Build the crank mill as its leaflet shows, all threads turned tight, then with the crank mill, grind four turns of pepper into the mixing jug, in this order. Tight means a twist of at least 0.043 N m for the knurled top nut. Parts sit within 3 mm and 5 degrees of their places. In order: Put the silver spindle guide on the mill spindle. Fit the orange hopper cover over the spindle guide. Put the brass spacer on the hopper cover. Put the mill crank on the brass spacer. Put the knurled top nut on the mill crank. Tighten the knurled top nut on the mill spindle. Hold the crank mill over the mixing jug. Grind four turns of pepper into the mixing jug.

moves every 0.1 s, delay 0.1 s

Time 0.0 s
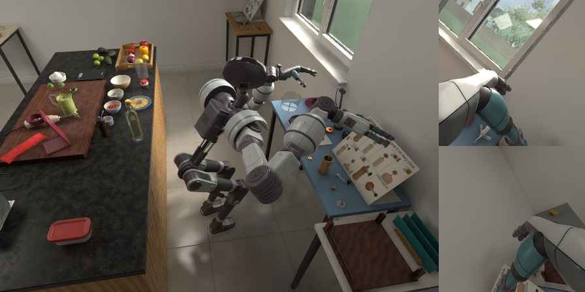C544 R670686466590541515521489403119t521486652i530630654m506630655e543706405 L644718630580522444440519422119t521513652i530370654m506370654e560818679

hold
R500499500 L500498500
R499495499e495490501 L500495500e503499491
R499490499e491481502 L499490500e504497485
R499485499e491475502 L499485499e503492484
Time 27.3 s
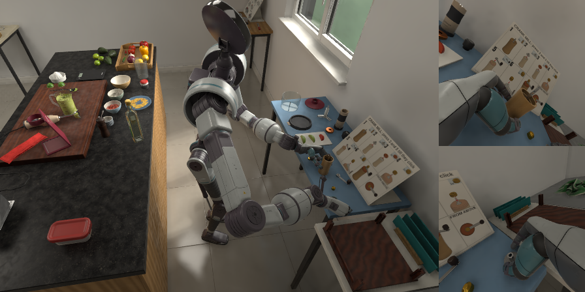C544 R659794441550571550570500429023t523528653i522588655m509554593e523716374 L653785506541526413410500457028t521476653i522410654m509445578e531780627

R497498502
Rt499500500
Rt501500501
R500499500
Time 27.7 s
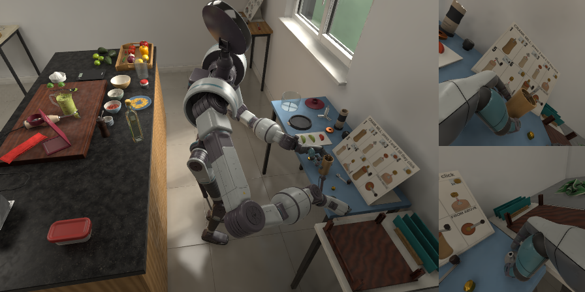C544 R658793442550571550570500429023t520528653i522588655m509554593e523716373 L653785506541526413410500457028t521476653i522410654m509445578e532780627

hold
hold
R499499500
R498498500
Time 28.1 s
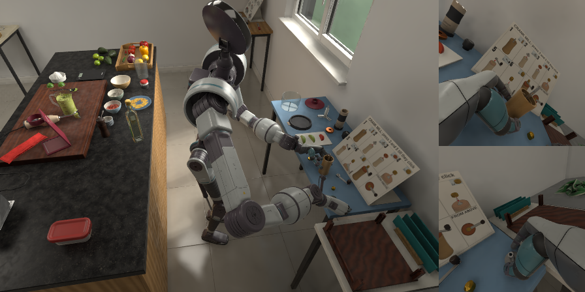C544 R658793442550571550571500429023t521528654i522588655m509554593e523716373 L653785505541526413410500457028t521476653i522410654m509445578e532780627

hold
hold
hold
Rt500505500i500496500
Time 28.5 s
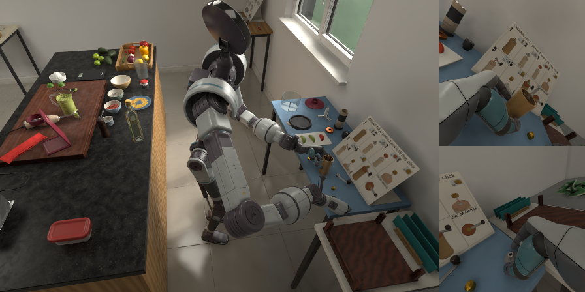C544 R657792442550571550570500429023t521528654i522588655m509554593e522716373 L653785505541526413410500457028t521476653i522410654m509445578e532780627

Rt500506500i500495500
Rt500506500i500495500
Rt500505500i501495500
Rt500505500i501495500 Lt502485497
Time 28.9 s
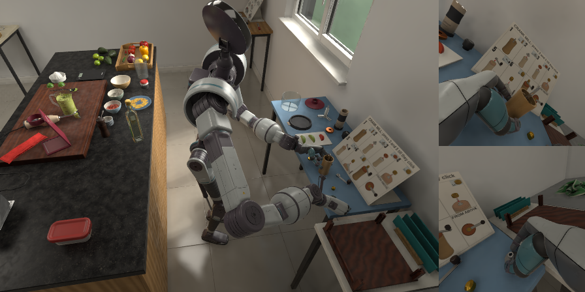C544 R657792442550571550571500429015t521534654i523583655m509554593e522716373 L653785505541526413410500457028t521476653i522410654m509445578e532780627

Rt500505500i501495500
Rt500505500i500495500
Rt500505500i500495500
Rt500505500i500495500
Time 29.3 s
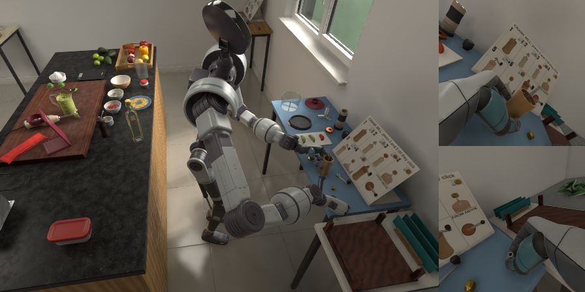C544 R657792442550571550571500429006t521540654i523577655m509554593e522716373 L653785505541526413410500457028t521476653i522410654m509445578e532780627

Rt500505500i501495500
Rt500503499i500497499
Rt500508497i501492497m500500498
R500500500t501513496i502487496m500499496
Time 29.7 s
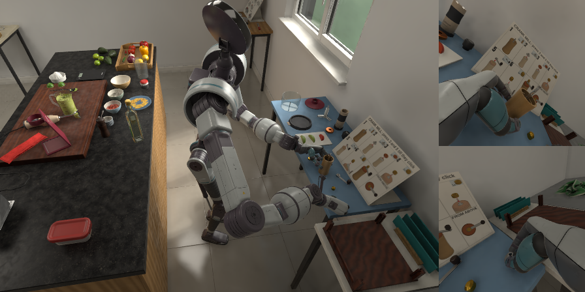C544 R657792442550571550571500429002t521542654i524575655m509554593e522716373 L653785505541526413410500457028t521476653i522410654m509445578e532780627

Rt501514495i502486495
R500499500t502514496m500500496
R500498500i502486496m500500496
R500494500m500500496
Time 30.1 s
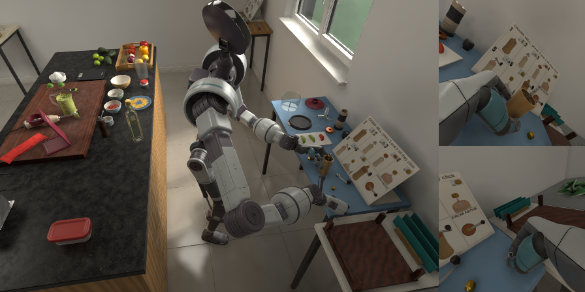C544 R657792442550571550571500429000t520544653i524573655m509554588e522716373 L653785505541526413410500457028t521476653i522410654m509445578e531780627

R500490500t503513496m500500496
R499484504500499500500
R498478510500498500500t504513496i502486495m500500496
R496473519500497500500e504488496
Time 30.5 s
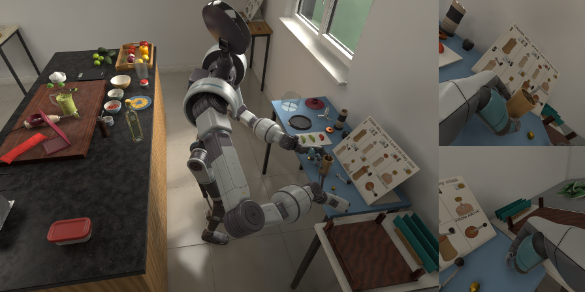C544 R657787443550571550571500430000t520544653i524573655m509554583e522714372 L653785505541526413410500457028t521476653i522410654m509445578e531780627

R494470528500496500500m500501497e506488497
R493469536500494500500e508490499
R492468542500493500500e510492501
R492468545500492501500m500501498e513493502
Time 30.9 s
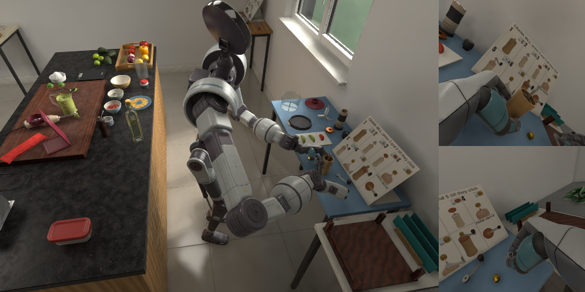C544 R654774456547571553576500434000t521544653i524573655m509555580e524709371 L653785505541526413410500457028t521476653i522410654m509445578e532780627

R492467545500492501500e515494503
R493467545500491500500e517493504
R494467545501491500500e520493505
R495470544501491500500e522494506
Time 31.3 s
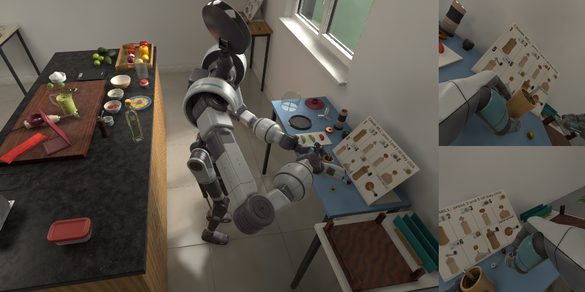C544 R650761475540571558583499444000t521544653i524573655m509556578e530707373 L653785505541526413410500457028t521476653i522410654m509445578e531780627

R496475541500492500500e522496508
R497482535500493500500e519498508
R498489527500494500500
R498498516500496501500
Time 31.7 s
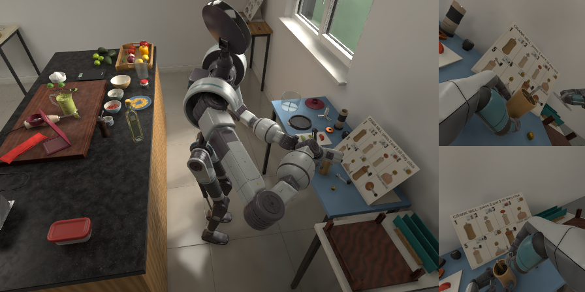C544 R648751491534571562588499453000t521544653i524573655m509556578e539705376 L653785506541526413410500457028t521476653i522410654m509445578e531780627

R499500507
R500502502501499500500
hold
Rt505514496
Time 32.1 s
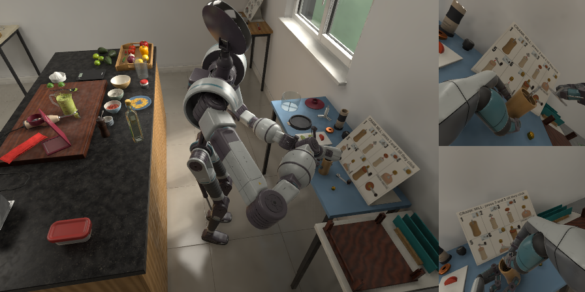C544 R648752494531571563590500455000t521544653i524573655m509556578e542706377 L653785505541526413410500457028t521476653i522410654m509445578e531780627

hold
hold
R502500502
R504500505
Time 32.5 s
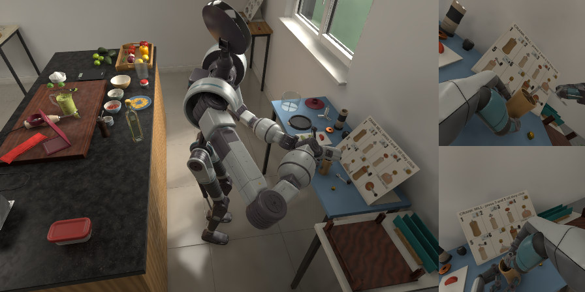C544 R648752494531571563590500456001t522543653i524573655m509556578e541706377 L653785505541526413410500457028t521476653i522410654m509445578e531780627

R507501510
R510501514
R510502513
R508502511e513502508
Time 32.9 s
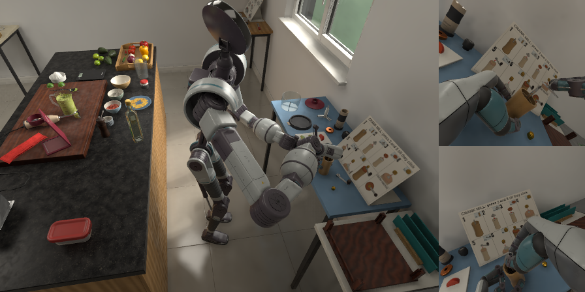C544 R651752499531571563590500456001t522543653i524573655m509556578e545708380 L653785505541526413410500457028t521476653i522410654m509445578e531780627

R505503506
R503503504
R501504501
R500505501
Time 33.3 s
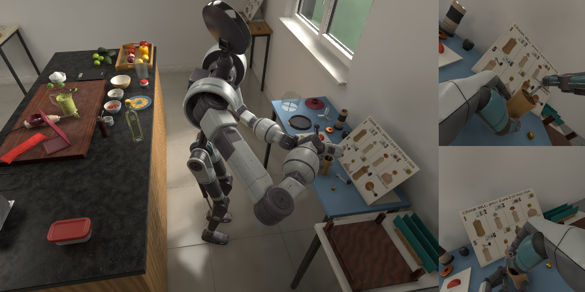C544 R653753502531571563590500456001t522543653i524573655m509556578e549709382 L653785505541526413410500457028t521476653i522410654m509445578e532780627

R500507500
R500507500
R500505500
R500503500
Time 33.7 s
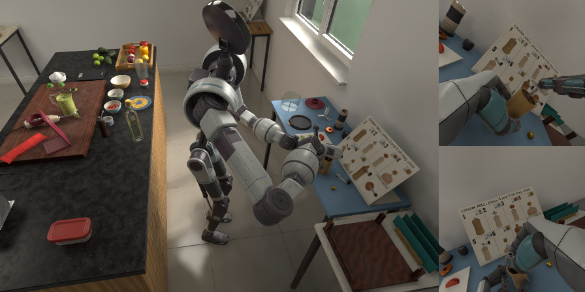C544 R653756502531571563590500456001t522543653i524573655m509556578e549710383 L653785505541526413410500457028t521476653i522410654m509445578e532780627

hold
hold
R499503500
R499506500
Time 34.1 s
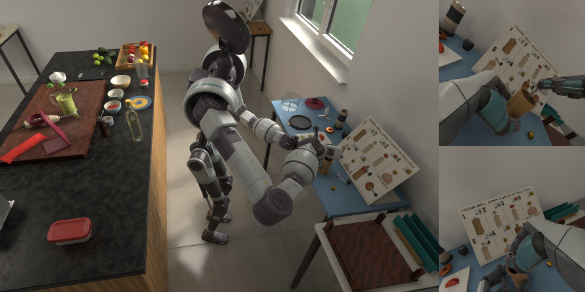C544 R653756502531571563590500456001t523543653i524573655m509556578e549711383 L653785505541526413410500457028t521476653i522410654m509445578e532780627

R499511500
R500516500t500514496
R500514500
R500513500e499504502
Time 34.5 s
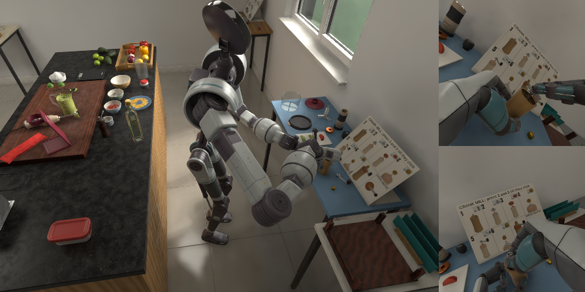C544 R653761502531571563590500456001t523543653i524573655m509556578e548713384 L653785506541526413410500457028t522476653i522410654m509445578e531780627

R500510500e500502502
R500507500e500503501
R500506500e500503501
hold
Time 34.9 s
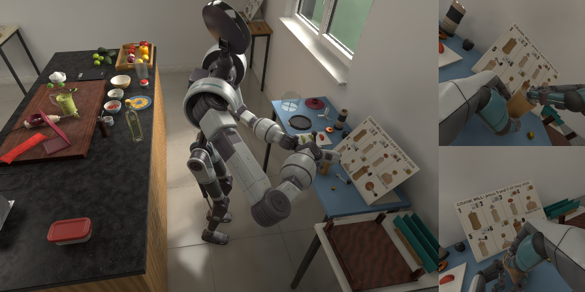C544 R653765501531571563590500455001t522543653i524573655m509556578e548715384 L653785505541526413410500457028t522476653i522410654m509445578e532780627

R500500500
hold
hold
hold
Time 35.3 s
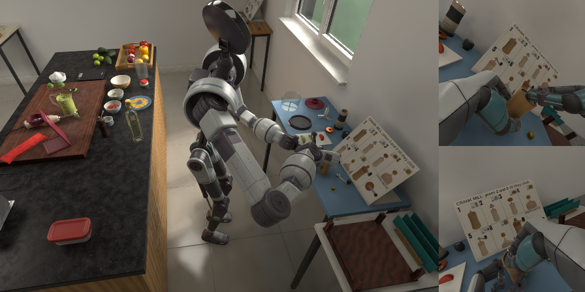C544 R653766501531571563590500455001t522543653i524573655m509556578e548715384 L653785505541526413410500457028t522476653i522410654m509445578e532780627

Rt501507498i501493498 Lt501493499i501507499
Rt500499500i500499500 Lt501500500i500501500
Ri500501500 Lt500501500i500499500
hold
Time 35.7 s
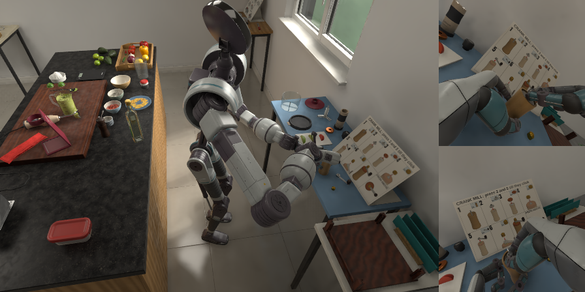C544 R653766501531571563590500455002t522542653i524574655m509556578e548715384 L653785505541526413410500457030t522477653i522409654m509445578e532780627

Rt500499500i500501500 Lt500501500i500499500
Li500499500
Rt500495500i499505500m500500501 Lt500505500i500495500m500500501
Rt500491499i499508499m500500502 Lt500508500i499491500m500501507
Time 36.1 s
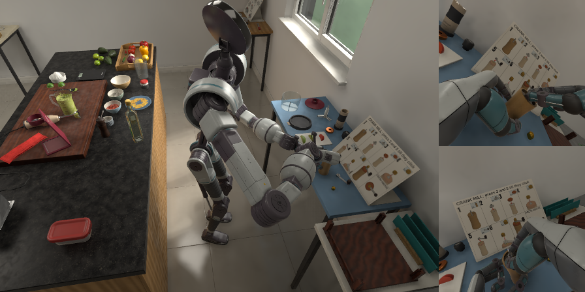C544 R653766501531571563590500455004t522541653i524575655m509556578e548715384 L653785505541526413410500457032t521479653i522407654m509445578e531780627

Rt500486499i499511499m500499509 Lt500510500i499489500m500502509
R500500501t499482500i498513500m500499506 Li500492500m500502509
Rt499478500i498517500m500499509 Lm500500507
R500501500t499485500i498519500m500500507 Li500498500m500499505
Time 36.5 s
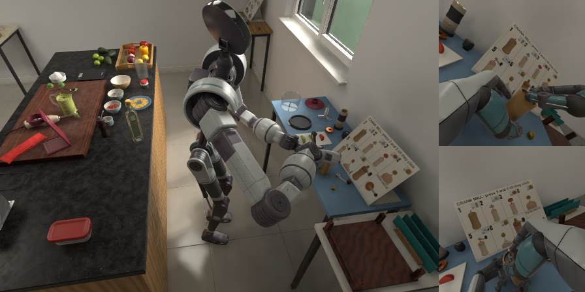C544 R653765502531571563590500456024t522526653i523587654m509555585e548715384 L653785505541526413410500457046t521488653i521396654m509447588e531780627

Rt500492500i498520499
Rt500495501i499519499m500500503 Lm500499502
Rt500494501i499516499 Lm500500501
Ri500506500
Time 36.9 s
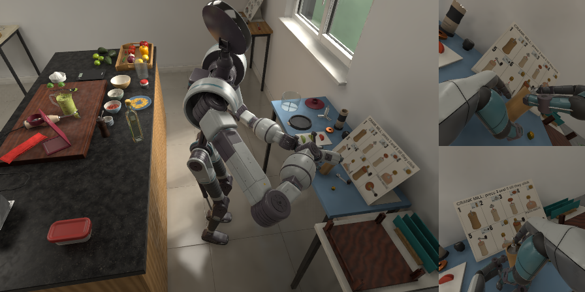C544 R653766501531571563590500455049t521513653i521611653m509554592e548715384 L653785505541526413410500457048t521489653i521395654m509445592e531780627

Ri501495501
Ri501491501
Ri501493501 L500500501
R500499500
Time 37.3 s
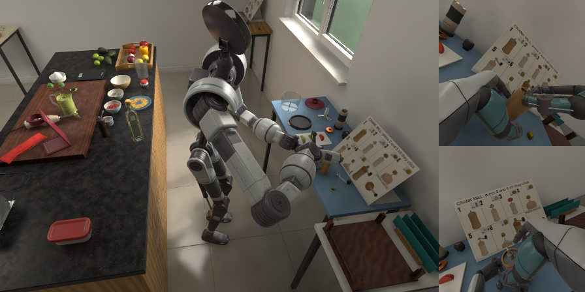C544 R653765502531571563590500455052t521509653i521609654m509554592e548715384 L653785506541526413410500457048t521489653i521395654m509446593e532780627

R500496500i500498500
R500491499
R499486497
R498481494501501499500
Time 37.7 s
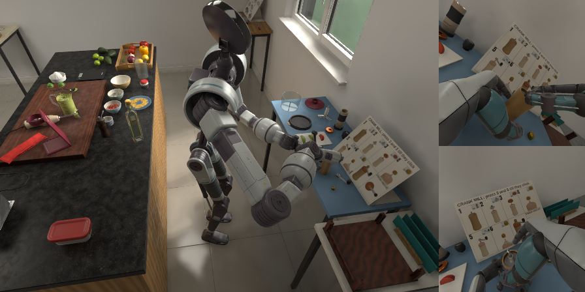C544 R653763501531571563590500455050t521509653i522606654m509554592e548715384 L653785506541526413410500457048t521489653i521395654m509446593e531780627

R495484488503502498500 L499500500
R491492481506503496500e476499487 L499500501
R487508478509505495500e466509487 L498499503
R484525476511506493500e457523490 L497498506
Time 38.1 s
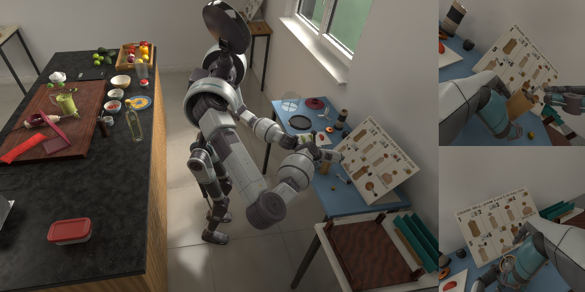C544 R651758496536566566588499452050t521509653i522606654m509554592e542713380 L653785506541526413410500457048t521489653i521395654m509446593e531780627

R483536479512506493500e456533496 L495496512
R485539485511506493500e461536502 L492495520
R490532492509505494500 L492491528500498501500
R494525498506503496500 L495492534501495503500
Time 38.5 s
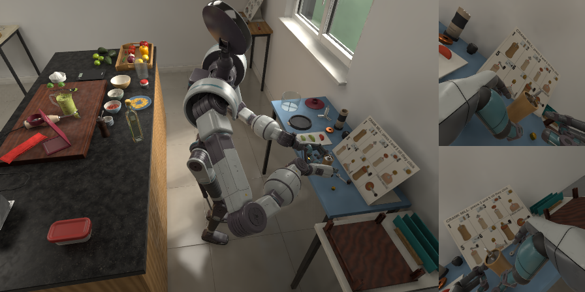C544 R645771488547551572584500445050t521509653i521606654m509554592e526723378 L650783512541526413410500457048t521489653i521395654m509446593e529779632

R497516501503502498500 L499494537503492504500e492490521
R500507501 L506494538504489505500e498491517
L512494538505486507500e502493511
L516494539505484509500e506496505
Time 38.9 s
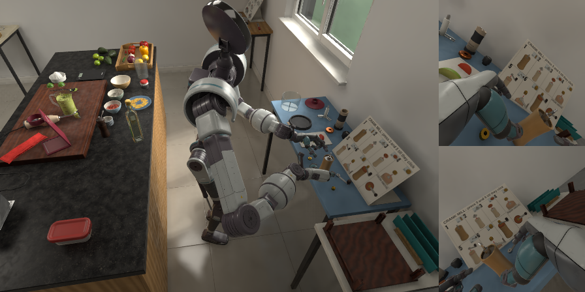C544 R644776488550547573582500443050t521509653i521606654m509554592e521730380 L651780528550533420416496446048t521489653i521395654m509446593e526774642

L520492540506483509500e510497502
L520493540506484509500e513498499
L522491541506484508500e515499496
L522492540506483509500e517500494
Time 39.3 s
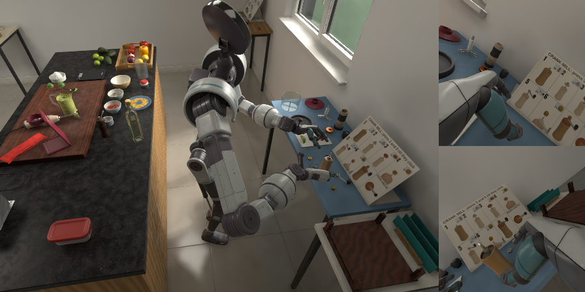C544 R644776488550547572582500443050t521509653i521606654m509554592e521730380 L659778546562545436431491428048t521489653i521395654m509446593e529773643

L522492540506483509500e520500491
L522493539507483509500e521500489
L521495539507483509500e522500487
L521496538506483509500e524500486
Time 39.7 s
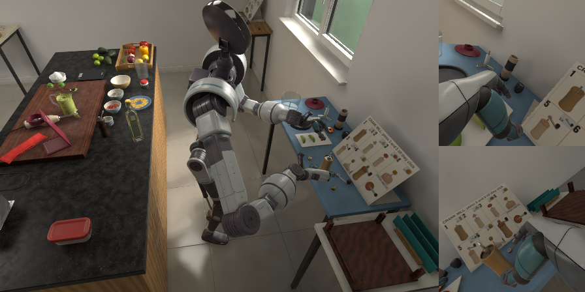C544 R644776488550547572582500443050t521509653i521606654m509554592e521731380 L668775564569557455452490413048t521489653i521395654m509446593e536772641

L519500537506483509500e523500486
L517502536507483509500e523500485
L516504535507483509500e523499484
L513509532506483509500e521500484
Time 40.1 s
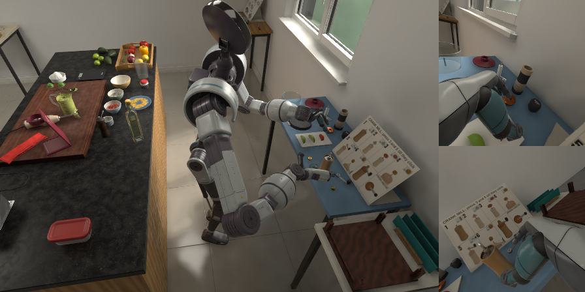C544 R645776488550547572582500443050t521509653i521606654m509554592e521731380 L675775581569569477474493404048t521489653i521395654m509446593e545772637

L510512529506484508500e519500485
L508512525505486507500e516499486
L505510518504489506500e513499488
L503507512503492504500
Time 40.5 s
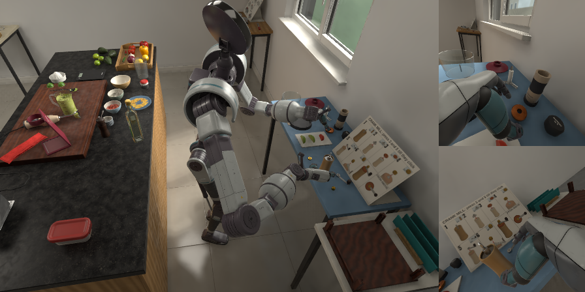C544 R645776488550547572582500443050t521509653i521606654m509554592e521731380 L679780593564577495496498400048t521489653i521395654m509446593e552772631

L501506507502495503500
L501502503
hold
hold
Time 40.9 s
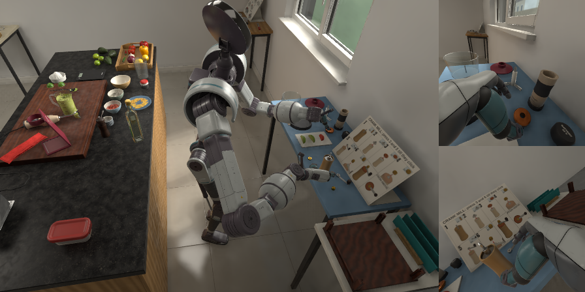C544 R644776488550547572582500443050t521509653i521606654m509554592e521731380 L679782596561579501501500400048t521489653i521395654m509446593e554772629

hold
R502501504 L503504500
R505503508 L507510500
R510507515 L513518501
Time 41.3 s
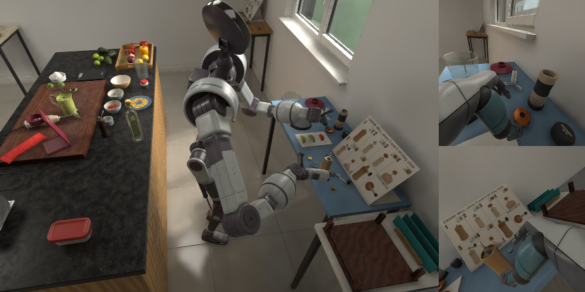C544 R645776489550547572582500443050t521509653i521606654m509554592e521731381 L680783596561579501501500400048t521489653i521395654m509446593e555772629

R514509520e518515515 L517522501
R516512523e520516518 L518524501e506499495
R515512522e518515518 L516521501
R511509517e513512515 L512514501500500499500
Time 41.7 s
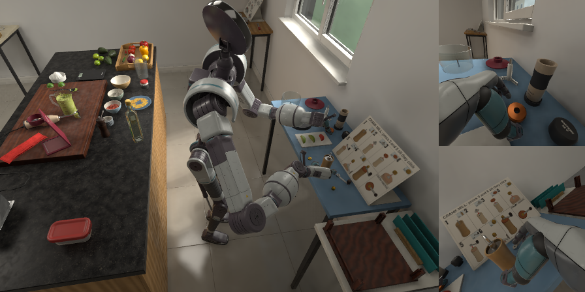C544 R651781497550547573582500443050t521509653i521606654m509554592e528737386 L687793597561579501502500400048t521489653i521395654m509446593e557772626

R506507511e508508510 L507512500
R503503505e504504505 L504507500
Re501502501 L503508500
hold
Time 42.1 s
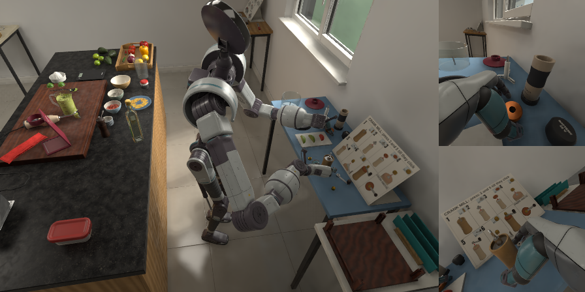C544 R653783501550547573582500443050t521509653i521606654m509554592e531740391 L689795597562578501502500400049t522489653i521395654m509446593e558772624

R502501500 Lt498500500
hold
Lt497500500
hold
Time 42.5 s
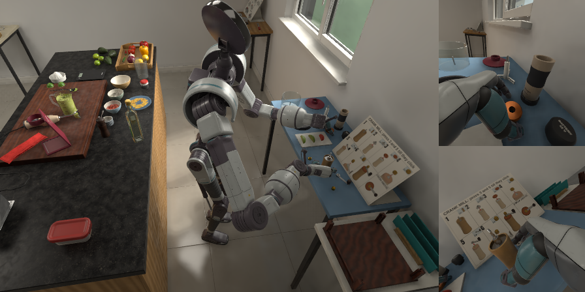C544 R653783501550547572582500443050t521509653i521606654m509554592e531741391 L690795597562578501502500400049t523490653i522394654m509446593e558772624

Lt496500500
R503499500
Lt496499500i499501501
R503500501
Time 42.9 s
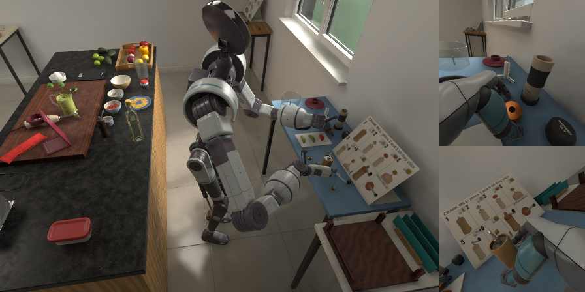C544 R653783501550547572582500443050t521509653i521606654m509554592e531741391 L690795597562578501502500400049t523490653i522395654m509446593e558772624

Lt495499500
hold
R502500500 Lt498497500
L501507500t499492500i500505500m500500497
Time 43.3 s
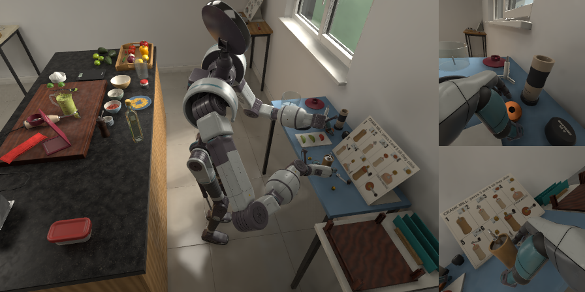C544 R653783501550547572582500443050t521509653i521606654m509554592e532741391 L690795597562578501502500400049t522489653i522395655m509446593e559772624

L501504500t500487499i501511499m500501496
L502501500t500485499i501513499
L501498500t499492499i500510499m500500496
L500496500t498501500i499501500m500500496
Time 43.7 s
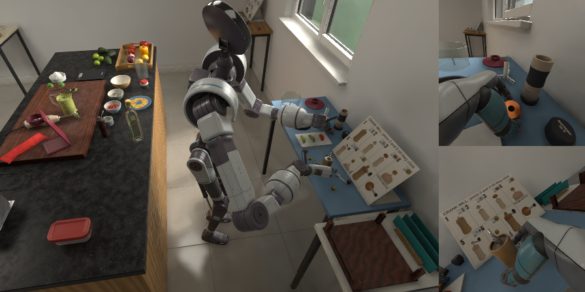C544 R654783501550547572582500443050t521509653i521606654m509554592e532741391 L690795597562579501502500400031t523478653i523405655m509447589e559772624

Lt499497500i499502500m500500496
Lt499500500i499498500m500500497
Lt500510500i500490500m500499501
Lt500500501i500499500m500499504
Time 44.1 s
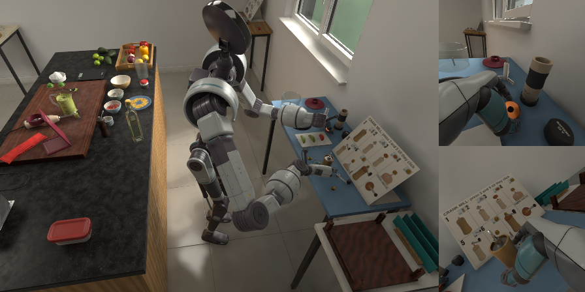C544 R654783501550547572582500443050t521509653i521606654m509554592e532740391 L690793597562579501502500400032t521478653i521404655m509446584e559772624

Lt500502500i500501500m500499508
Lt500502500i500501500m500500507
Lt500507500i500494500
Lt500508500i500492500
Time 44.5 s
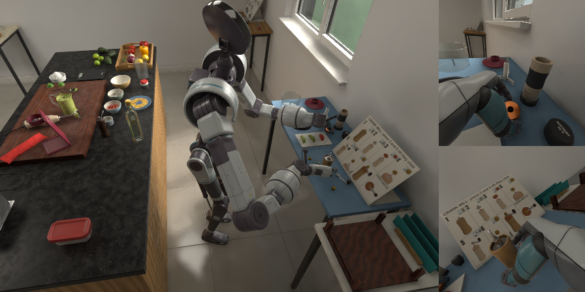C544 R654783501550547572582500443050t521509653i521606654m509554592e532741391 L690794597562579501502500400039t522483653i521402655m509446592e559772624

L500502500
hold
hold
L498500500
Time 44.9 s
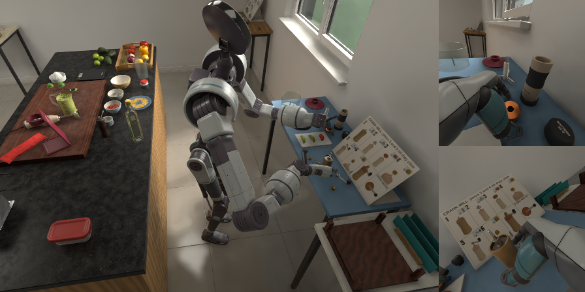C544 R654783501550547572582500443050t521509653i521606654m509554592e532741391 L690794597562579501502500400048t522489653i521395655m509446593e559772624

L496500500
hold
hold
hold
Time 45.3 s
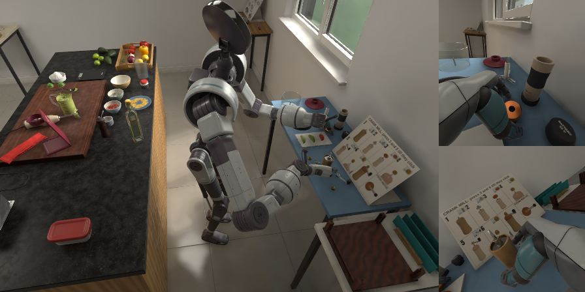C544 R654783501550547572582500443050t521509653i521606654m509554592e532741391 L689794597562579501502500400048t522489653i521395655m509446593e558772625

Rt500501500i500497500 Lt500496500i500502500
Rt500504500i500494500 Lt500493500i500505500
hold
Rt500504500i500494500 Lt500495500i500505500
